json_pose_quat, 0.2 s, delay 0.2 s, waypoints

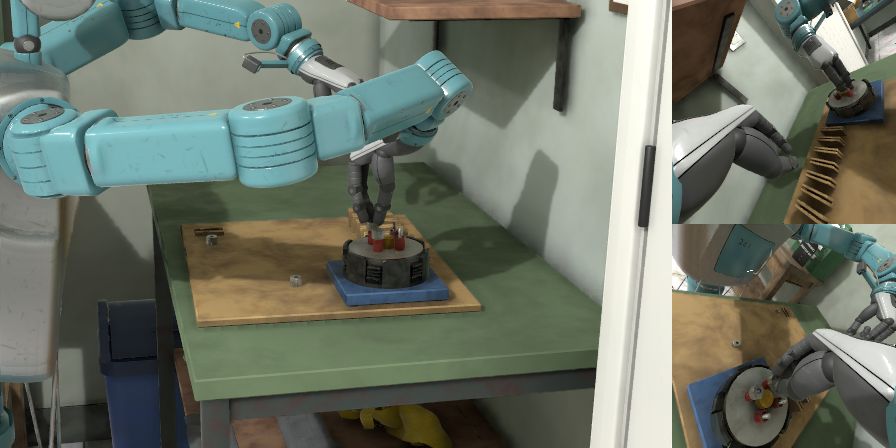R 556 -281 116, 1 0 -100, -24 97 0, 5, tips 14 37 124, 24 57 126, 6 57 126. L 624 -67 176, 14 -21 -97, -53 81 -26, 1, tips 16 -35 124, 16 -59 125, 7 -43 74. Base. Camera -153 -1614 561, 42 86 -29, 90 -44 1
{"right": {"position": [0.556, -0.281, 0.116], "rotation": [0.002, -0.122, 0.993, -0.002], "gripper": 0.005, "thumb": [0.014, 0.037, 0.124], "index": [0.024, 0.057, 0.126], "middle": [0.006, 0.057, 0.126]}, "left": {"position": [0.624, -0.067, 0.176], "rotation": [0.038, -0.286, 0.949, -0.125], "gripper": 0.001, "thumb": [0.016, -0.035, 0.124], "index": [0.016, -0.059, 0.125], "middle": [0.007, -0.043, 0.074]}, "base": [0.000, 0.000, 0.000]}

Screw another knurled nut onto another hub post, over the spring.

{"right": {"position": [0.555, -0.281, 0.112], "rotation": [0.001, 0.318, 0.948, -0.003], "thumb": [0.016, 0.036, 0.124], "index": [0.024, 0.056, 0.125]}, "left": {"position": [0.625, -0.066, 0.175], "rotation": [0.038, -0.286, 0.949, -0.124], "thumb": [0.016, -0.034, 0.125]}}
